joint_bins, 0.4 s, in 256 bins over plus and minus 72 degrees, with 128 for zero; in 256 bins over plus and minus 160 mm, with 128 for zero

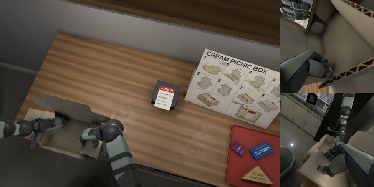R joints 102 27 73 75 54 -51 -112, 487 -63 971, -32 5 -95, -1 100 6, 35, tips 13 17 104, 18 64 105, 3 64 105, -10 63 102. L joints 124 15 11 106 -12 9 -78, 541 135 878, 27 15 -95, -47 88 0, 0, tips 13 -31 104, 18 -42 105, 3 -42 104, -10 -42 101. Torso joints 735. Base. Camera 406 -318 1952, 35 11 -93, 30 -95 0

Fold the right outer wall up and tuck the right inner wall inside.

126 128 142 144 124 165 149 110 128 128 128 128 127 128 128 127 128 128 128 128 131 131 127 130 128 126 126 3 127 135 130 128 123 129 128 125 129 128 125 129 129 128 128 128
